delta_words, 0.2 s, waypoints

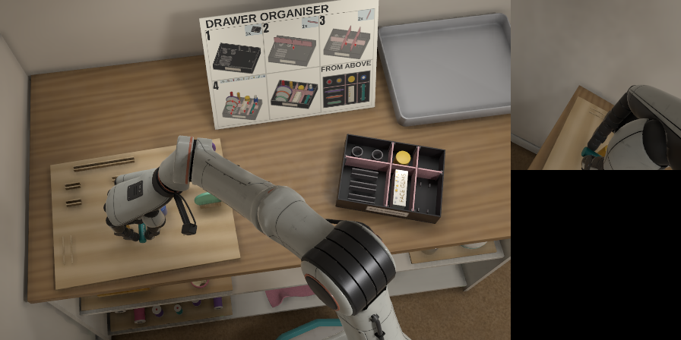R -254 1259 414, -2 99 -10, -100 -2 -9, 1, tips 21 50 176, 23 80 178, 9 64 90, -14 60 80, -31 59 73. Base. Camera 1391, 0 91 41, 100 1 0

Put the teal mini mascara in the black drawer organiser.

R right 63 up 5 away 10 tipnear 3 cw 2 tipright 2 close 1t500505499i500495499m500500501r500500501l501500501 B500500500
